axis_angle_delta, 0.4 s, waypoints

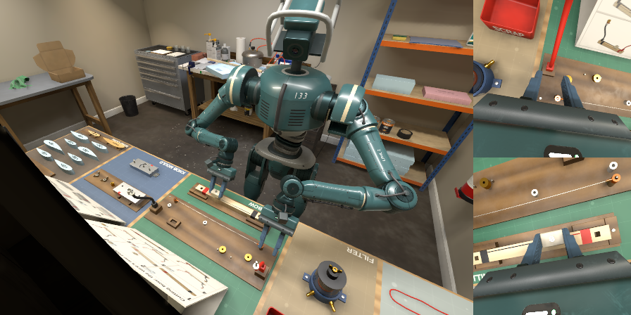R 364 -147 68, 48 0 -88, 0 -100 0, 39. L 495 147 104, 57 -1 -82, 0 -100 1, 38. Base. Camera 857 238 740, -68 -40 -62, -52 86 1

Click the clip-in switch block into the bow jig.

right position: -0.4 0.2 -0.3; rotation: 0.00 0.06 1.00 0.5; gripper: 0.0
left position: 0.0 0.0 0.0
base: 0.0 0.0 0.0
